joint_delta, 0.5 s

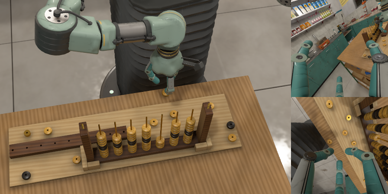R joints 102 33 -106 125 -115 92 -51, 389 -120 964, 0 0 -100, 42 -91 0, 35, tips 0 -25 147, 22 13 147, -22 13 147. L joints 16 35 35 118 -110 95 -149, 463 328 1140, 67 -74 -7, -74 -67 -4, 142, tips 0 82 147, 71 -41 147, -71 -41 147. Torso joints 383. Camera 1042 -401 2013, -50 17 -85, 31 95 0

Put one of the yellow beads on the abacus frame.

R385449447545353460647501t500500500i500500500m500500500 L500500500500500500500500
